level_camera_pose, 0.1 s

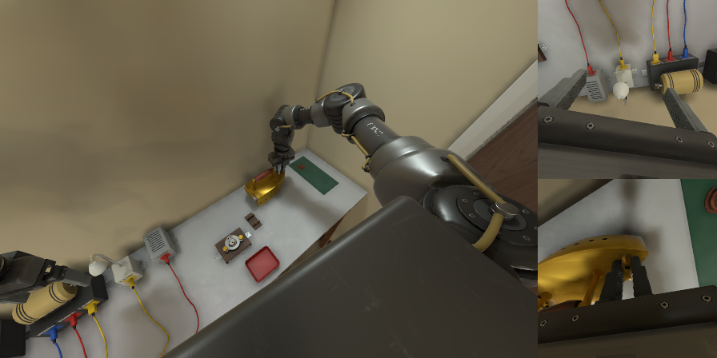R 56 666 589, 0 100 0, 89 0 45, 14. L -468 461 65, 0 100 0, -96 0 -27, 110. Base. Camera 761, 0 78 63, 100 0 0
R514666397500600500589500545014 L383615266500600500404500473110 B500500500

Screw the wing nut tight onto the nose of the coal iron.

R514667397500600500600500500000
